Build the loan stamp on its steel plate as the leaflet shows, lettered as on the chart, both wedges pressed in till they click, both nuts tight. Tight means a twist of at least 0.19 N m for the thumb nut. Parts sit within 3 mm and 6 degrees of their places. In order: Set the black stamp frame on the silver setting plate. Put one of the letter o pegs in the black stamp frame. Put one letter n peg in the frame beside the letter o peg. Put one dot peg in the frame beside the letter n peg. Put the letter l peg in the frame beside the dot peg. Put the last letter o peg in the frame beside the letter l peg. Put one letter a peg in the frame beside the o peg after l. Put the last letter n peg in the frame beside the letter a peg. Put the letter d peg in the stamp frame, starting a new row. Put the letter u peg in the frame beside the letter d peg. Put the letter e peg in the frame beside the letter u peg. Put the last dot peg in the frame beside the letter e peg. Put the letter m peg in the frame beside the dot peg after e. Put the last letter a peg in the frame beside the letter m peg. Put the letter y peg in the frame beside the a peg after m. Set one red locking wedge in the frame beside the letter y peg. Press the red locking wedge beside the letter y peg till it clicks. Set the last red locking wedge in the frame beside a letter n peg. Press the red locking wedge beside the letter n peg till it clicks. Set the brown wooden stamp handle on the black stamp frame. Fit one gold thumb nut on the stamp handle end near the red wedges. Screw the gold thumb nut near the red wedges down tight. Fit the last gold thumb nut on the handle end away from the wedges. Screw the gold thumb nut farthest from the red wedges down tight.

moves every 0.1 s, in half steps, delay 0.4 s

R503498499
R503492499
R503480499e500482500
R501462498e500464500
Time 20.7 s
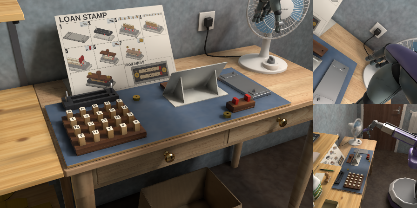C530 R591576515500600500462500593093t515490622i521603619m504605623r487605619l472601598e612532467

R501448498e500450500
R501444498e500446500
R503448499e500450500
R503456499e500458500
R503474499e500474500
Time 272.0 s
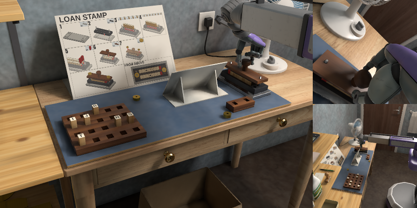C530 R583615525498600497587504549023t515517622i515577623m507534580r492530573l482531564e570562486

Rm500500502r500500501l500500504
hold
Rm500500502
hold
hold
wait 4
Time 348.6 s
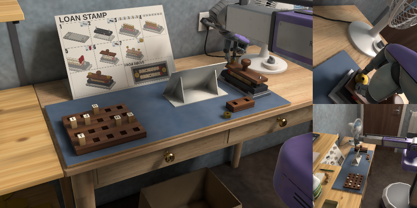C530 R573619542500600500577500564002t514532622i515565623m507533570r492529564l483531556e562566497

R503502497500508500500
R503502497500506500500
R503502499500506500500
R503502499500508500500
R503502497500508500500
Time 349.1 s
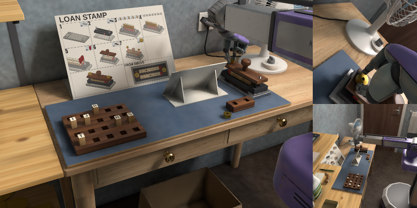C530 R573619542500600500580500560001t513532622i516565623m507533570r492529564l483531556e561566498

R503502497498508499500
R503502497498506499500
R503502497500508500500t511541476r500500498
R503500497499508502500
R503502497499508502500
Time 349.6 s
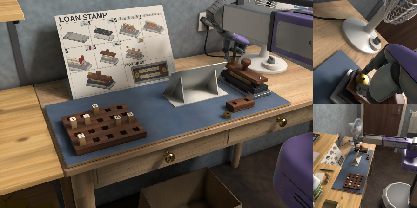C530 R573619542500600501584500555001t512532622i516565623m507533570r492529564l483531556e560566499

R503502497500506500500
R503502497500506500500
R503502497500508500500t513541475
hold
hold
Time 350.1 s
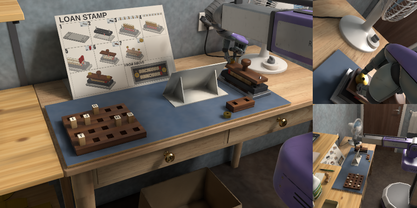C530 R573619542500600500587500550001t511532622i516565623m507533570r492529564l483531556e559566501

hold
hold
hold
R503502499
Rt514542475i508458480
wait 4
Rt515542474
hold
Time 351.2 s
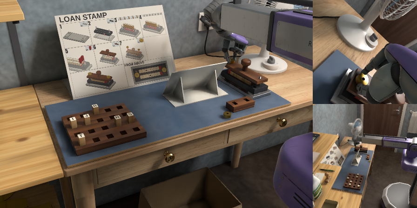C530 R573619542500600501588500547001t512532622i516565623m507533570r492529564l483531556e558566501

hold
R501502498500504500500
R501502498500506500500
R501502498497506501500
R501502498497506501500
R501502498500506500500t516542474
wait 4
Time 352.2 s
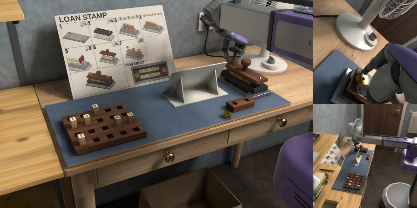C530 R573619542500600500589500545001t512532622i516565623m507533570r492529564l483531556e558566502

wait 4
R501498498500500500500t517542474i509459481
hold
hold
hold
Rt510528487i504474491r500500499
Rt501505498i500495499r500500499l500500501
